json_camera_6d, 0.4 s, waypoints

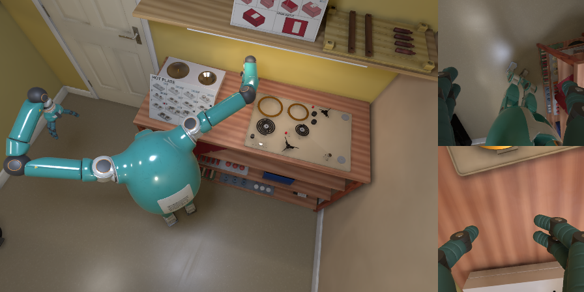R 175 -387 1702, -4 46 89, -42 80 -44, 70, tips 0 -51 146, 12 37 147, -12 36 146. L -778 -106 1285, -3 46 89, 51 -75 41, 126, tips 0 75 145, 12 -74 147, -12 -74 147. Base. Camera 2313, 3 -46 -89
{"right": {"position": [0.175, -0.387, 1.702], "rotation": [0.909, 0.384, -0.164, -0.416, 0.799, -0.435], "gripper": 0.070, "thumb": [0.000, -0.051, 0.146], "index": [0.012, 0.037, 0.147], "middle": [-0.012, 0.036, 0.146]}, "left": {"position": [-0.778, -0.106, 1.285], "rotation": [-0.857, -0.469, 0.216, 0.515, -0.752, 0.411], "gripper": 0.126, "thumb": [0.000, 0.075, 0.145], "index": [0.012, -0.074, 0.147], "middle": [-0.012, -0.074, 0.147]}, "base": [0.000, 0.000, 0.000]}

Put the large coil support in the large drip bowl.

{"right": {"position": [0.253, -0.340, 1.703], "rotation": [0.897, 0.402, -0.184, -0.441, 0.786, -0.434], "gripper": 0.045, "thumb": [0.000, -0.034, 0.146], "index": [0.012, 0.026, 0.147], "middle": [-0.012, 0.026, 0.147]}, "left": {"position": [-0.778, -0.106, 1.285], "rotation": [-0.857, -0.469, 0.215, 0.515, -0.752, 0.412], "gripper": 0.126, "thumb": [0.000, 0.075, 0.145], "index": [0.012, -0.074, 0.147], "middle": [-0.012, -0.074, 0.147]}, "base": [0.000, 0.000, 0.000]}
